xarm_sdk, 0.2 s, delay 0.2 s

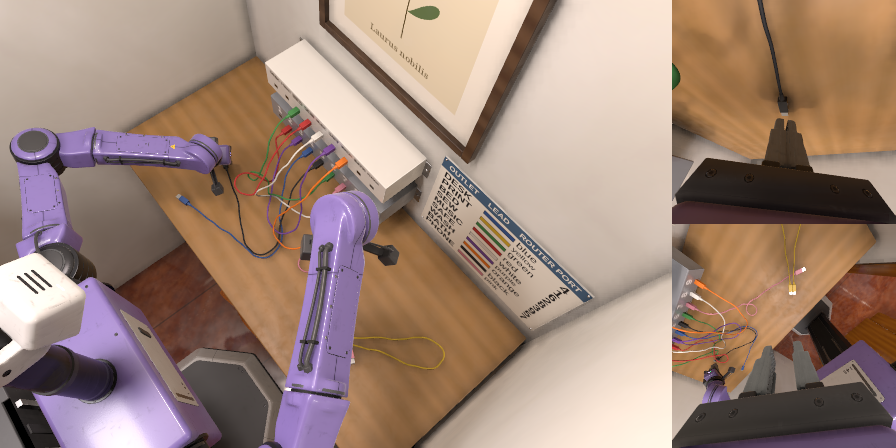R 449 -77 403, -13 11 -99, -64 -77 0, 27. L 495 446 63, 29 41 -87, -81 58 1, 3. Base. Camera 290 -302 1220, 26 31 -91, 78 -63 1
right.set_servo_cartesian([448.7, -76.9, 403.3, -179.9, 9.8, -39.5])
right.set_gripper_position(243)
left.set_servo_cartesian([494.7, 445.8, 62.8, 179.6, 30.1, -125.7])
left.set_gripper_position(32)
base.move(0.0, 0.0, 0.0)

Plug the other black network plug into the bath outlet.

right.set_servo_cartesian([448.8, -76.9, 403.3, -179.9, 9.8, -39.5])
left.set_servo_cartesian([496.4, 444.9, 53.0, 180.2, 30.0, -126.0])
left.set_gripper_position(113)
base.move(0.1, 0.0, 0.0)
